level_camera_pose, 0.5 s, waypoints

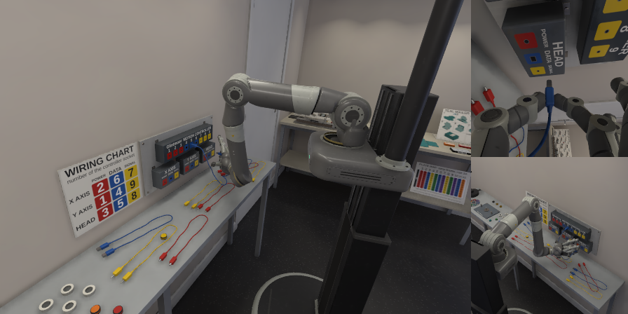R -42 551 1249, -36 5 93, 14 -98 11, 6, tips 0 -16 175, 30 95 176, 0 13 177, -30 95 176. Base. Camera 1523, 2 41 91, 100 -6 0
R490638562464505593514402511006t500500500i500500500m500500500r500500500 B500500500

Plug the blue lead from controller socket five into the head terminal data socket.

R482645565461495592505400497000t500527485m500456472
